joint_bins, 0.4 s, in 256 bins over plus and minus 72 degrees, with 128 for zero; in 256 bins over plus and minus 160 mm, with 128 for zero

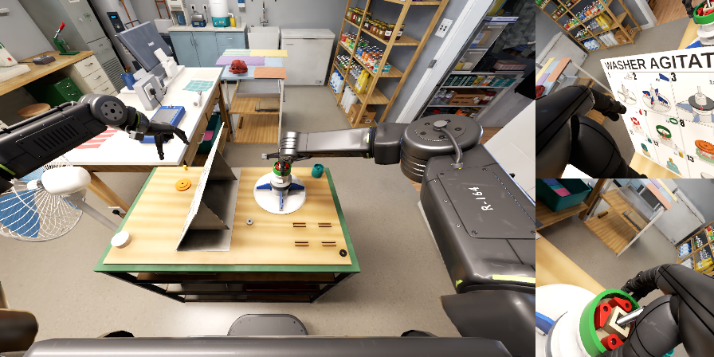R joints 94 20 -117 83 -124 53 -97, 627 -55 176, 1 1 -100, 100 -1 1, 70, tips 14 -1 104, 21 82 105, 5 81 105, -9 36 47, -18 35 43. L joints 91 62 -91 86 99 -53 -13, 596 310 288, 0 -1 -100, -83 56 -1, 81, tips 12 8 104, 20 -87 105, 6 -87 106, -9 -34 56, -18 -33 50. Torso joints 850. Base. Head 0 49. Camera 134 2 667, 66 0 -75, 0 -100 0

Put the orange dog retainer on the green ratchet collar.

139 140 126 141 134 129 124 255 127 123 128 127 131 128 128 131 128 128 127 131 128 128 131 119 124 121 121 105 143 161 255 128 128 128 128 128 128 128 128 128 128 128 128 128 128 128 128 128 128 128 128 128
